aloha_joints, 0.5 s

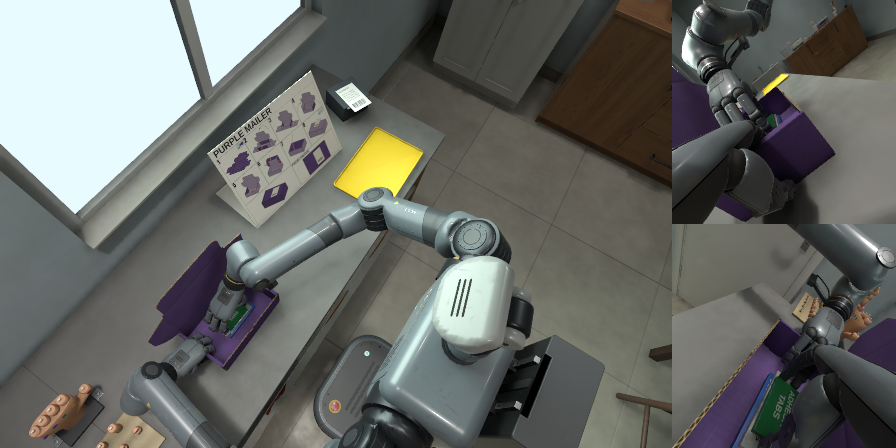R joints 54 21 -67 82 73 -52 -27, 524 122 52, 1 0 -100, 3 100 0, 70, tips 17 4 124, 27 90 124, 6 91 125, -16 88 121. L joints 20 39 -14 78 92 -85 -84, 524 246 17, -1 -24 -97, 2 97 -24, 3, tips 17 -40 121, 25 -60 124, 6 -60 125, -14 -61 121. Torso joints 685. Camera 189 248 1232, 19 -40 -90, -83 -55 6
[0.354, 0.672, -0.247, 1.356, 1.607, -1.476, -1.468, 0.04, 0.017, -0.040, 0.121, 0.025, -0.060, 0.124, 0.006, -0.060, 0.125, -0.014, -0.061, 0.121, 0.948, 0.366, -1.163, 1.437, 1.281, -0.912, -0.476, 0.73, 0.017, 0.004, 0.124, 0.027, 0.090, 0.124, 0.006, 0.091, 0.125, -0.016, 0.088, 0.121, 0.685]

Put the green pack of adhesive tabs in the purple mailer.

[0.360, 0.661, -0.253, 1.316, 1.608, -1.477, -1.493, 0.00, 0.020, -0.057, 0.115, 0.024, -0.047, 0.121, 0.006, -0.052, 0.121, -0.014, -0.057, 0.120, 0.952, 0.357, -1.162, 1.421, 1.289, -0.914, -0.484, 0.77, 0.017, 0.001, 0.124, 0.028, 0.093, 0.124, 0.006, 0.093, 0.125, -0.016, 0.091, 0.121, 0.684]
